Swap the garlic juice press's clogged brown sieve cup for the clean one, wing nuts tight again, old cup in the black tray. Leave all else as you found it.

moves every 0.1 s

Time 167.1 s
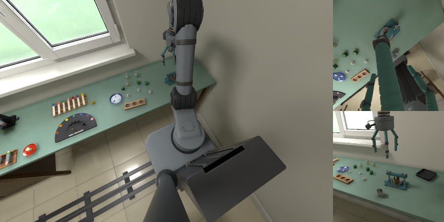C564 R512637415500600501590499544128e515546359

hold
B500495500
B500483500
B500467500
B500454500
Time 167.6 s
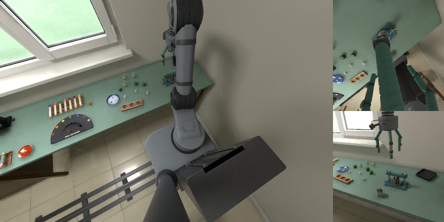C563 R512637415501600501590499544128e514546358

B500447500
B500447500
B499454501
B499467501
B500484500
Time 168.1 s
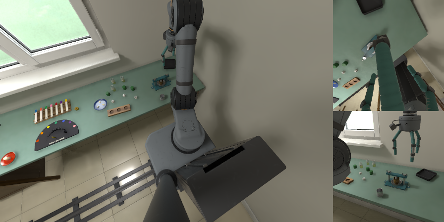C564 R512637415500600501590500544128e513546358

hold
hold
hold
hold
hold
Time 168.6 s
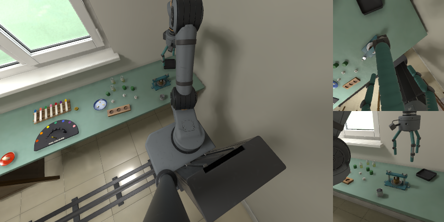C564 R512637415500600501590499544128e515546359

hold
hold
R496507502500497500460
R492516505500494500460
R485529508500491500460
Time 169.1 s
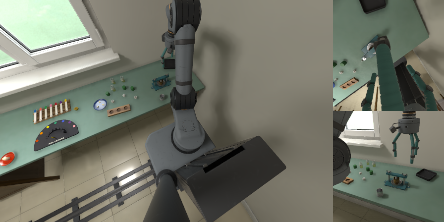C564 R510642417500600501587499549120e514547361

R480537511500489500460
R478542512500488500460
R479542512500488500460
R485534508500490501460
R491524505500492501460
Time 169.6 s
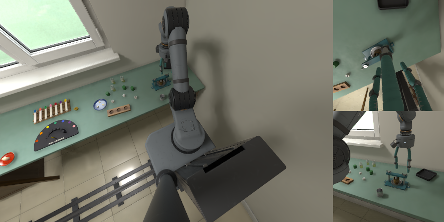C564 R501661422500600499576500565081e508558372

R496512503501496500467
hold
hold
hold
hold
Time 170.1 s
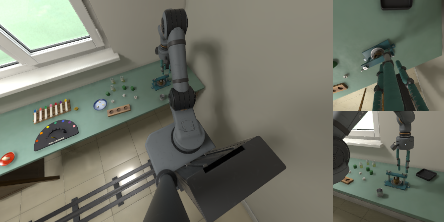C564 R499664423501600500574500567048e507559373

R500502500
R499504500
R499505500
R499505500
R499505500
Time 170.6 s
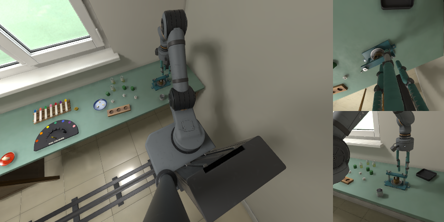C564 R499666423501600500574500567048e507560374

R499505500
R500505500
R500505500
R500506500
R500506500
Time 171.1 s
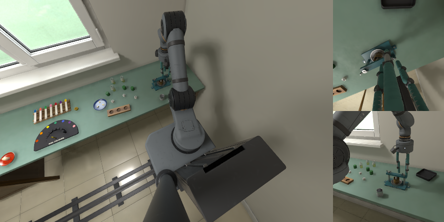C564 R499669423501600500574500567048e506562375

R500505500
R500505500
R500505500
R500505500
R500506500
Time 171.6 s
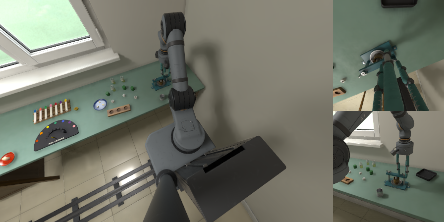C564 R499672423500600500574500567048e506563376

R500506500
R500505500
R500505500
R500500500
hold
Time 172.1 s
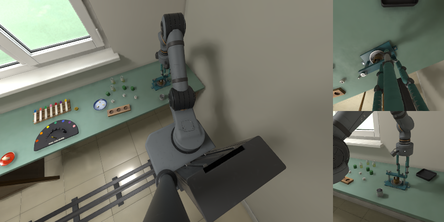C564 R499673423500600500574500567048e506564377

hold
hold
hold
hold
R500499504
R500498509
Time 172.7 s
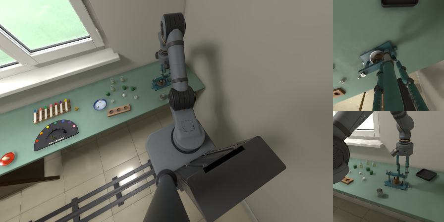C564 R499673423500600500574500567048e506564377

R498499514500501500500
R493500517
R484500516
R476500508501501500500
R475500495
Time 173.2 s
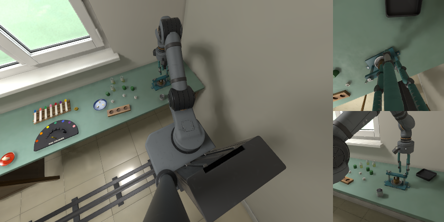C564 R493673430501600500575500566048e502569380

R480500483
R494499475500501501500
R507499474
R520500482499502500500
R527500494499502500500
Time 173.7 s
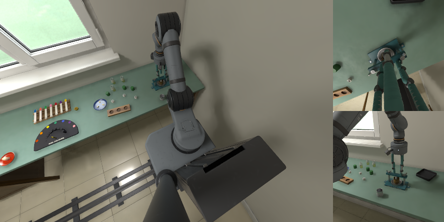C564 R492673420500600501576500565047e502562375

R525500509
R518500520499501500500
R505500526500501500500
R492500526
R479501517500501499500
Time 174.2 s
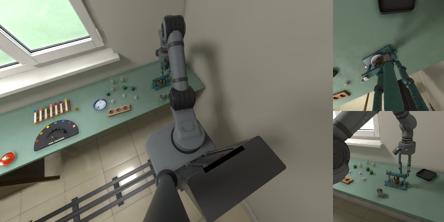C564 R498672429500600500578500563048e506568380

R472500505
R475500490501501500500
R483499479
R498499474500502500500
R511499476
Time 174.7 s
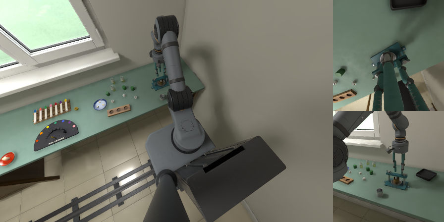C564 R488672425500600500578500562048e500565376

R523500486500502500500
R528500499
R524500513499501500500
R514501523499501500500
R499501527500501500500
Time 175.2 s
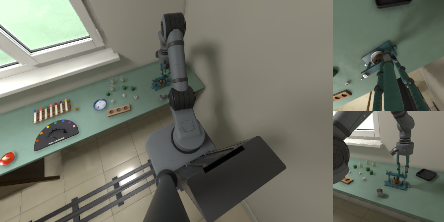C564 R499672425500600500580500560047e506565378

R487500524
R476500512501501500500
R473500499
R478500485500501500500
R488499477500501500500
